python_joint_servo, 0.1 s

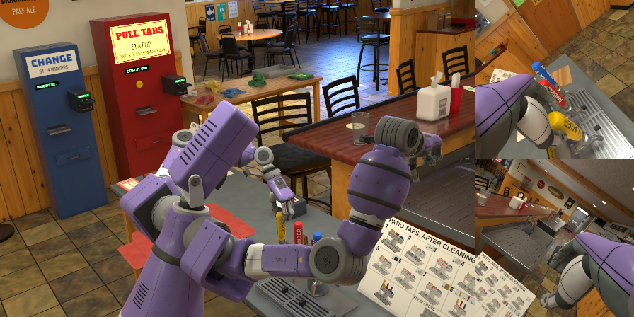R joints 153 73 -76 76 93 -89 0, 451 -453 657, 35 7 -93, 92 12 36, 47, tips 15 16 125, 24 77 125, 6 77 125, -10 40 66. L joints 133 45 -117 99 134 -55 -56, 462 102 308, 1 3 -100, 3 100 3, 33, tips 15 -23 124, 24 -70 125, 6 -71 125, -10 -40 66. Torso joints 482. Base. Camera -504 -1070 1143, 52 77 -37, 80 -59 -8
right.servo_j([2.668, 1.266, -1.328, 1.330, 1.629, -1.548, 0.001])
right.gripper.move(0.047)
right.move_thumb(0.015, 0.016, 0.125)
right.move_index(0.024, 0.077, 0.125)
right.move_middle(0.006, 0.077, 0.125)
right.move_ring(-0.010, 0.040, 0.066)
left.servo_j([2.326, 0.782, -2.042, 1.725, 2.346, -0.953, -0.972])
left.gripper.move(0.033)
left.move_thumb(0.015, -0.023, 0.124)
left.move_index(0.024, -0.070, 0.125)
left.move_middle(0.006, -0.071, 0.125)
left.move_ring(-0.010, -0.040, 0.066)
torso.move(0.482)
base.move(0.000, 0.000, 0.000)

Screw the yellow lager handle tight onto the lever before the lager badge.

right.servo_j([2.673, 1.264, -1.326, 1.326, 1.627, -1.552, 0.000])
right.move_thumb(0.016, 0.015, 0.125)
right.move_middle(0.006, 0.078, 0.125)
left.servo_j([2.527, 0.807, -2.257, 1.924, 2.148, -0.642, -0.415])
left.move_thumb(0.015, -0.022, 0.124)
left.move_middle(0.006, -0.070, 0.125)
left.move_ring(-0.010, -0.040, 0.065)
torso.move(0.481)
